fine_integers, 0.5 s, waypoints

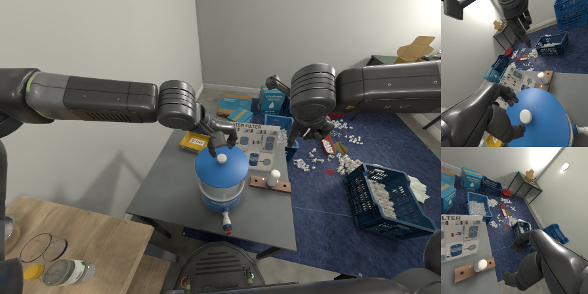R 398 -269 365, 0 0 -100, 50 -87 0, 50, tips 15 15 124, 24 79 125, 6 79 125, -10 40 66, -22 39 60. L 400 -33 337, 0 1 -100, -60 80 0, 45, tips 15 -17 124, 24 -77 126, 7 -77 125, -10 -40 66, -22 -39 60. Base. Head -4 46. Camera 101 -7 694, 65 -5 -76, -7 -100 0
39849,-26910,36511,30328,8108,49,4967,1507,1455,12416,2383,7906,12510,594,7937,12488,-982,4016,6637,-2152,3920,5996,39958,-3347,33681,-9903,29768,66,4515,1488,-1665,12393,2380,-7664,12561,654,-7695,12531,-987,-4014,6635,-2162,-3943,5966,0,0,0,-703,8000

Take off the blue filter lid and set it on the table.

39862,-26934,36480,30334,8110,46,4893,1522,1477,12389,2379,7913,12507,592,7943,12483,-986,4017,6648,-2082,3932,5947,39982,-3335,29316,-9935,29828,-18,4537,1419,-1604,12430,2379,-7682,12563,658,-7711,12535,-994,-4051,6637,-2093,-3929,5950,-2,-3,-1,-699,7999
